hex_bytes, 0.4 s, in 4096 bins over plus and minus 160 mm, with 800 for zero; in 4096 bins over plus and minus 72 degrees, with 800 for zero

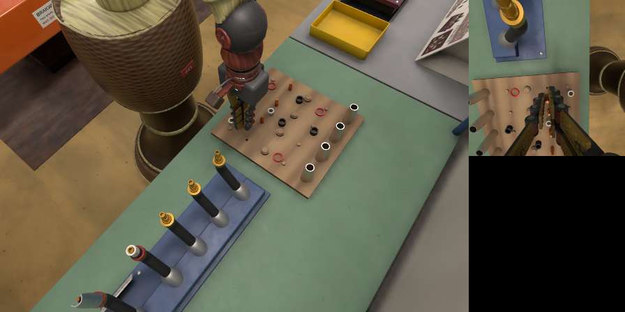R -5 613 391, 0 100 -1, -76 1 65, 7. Camera 711, -4 90 44, 100 5 0

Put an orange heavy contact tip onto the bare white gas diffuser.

ADB79A38E7FE7FD8B6FF6
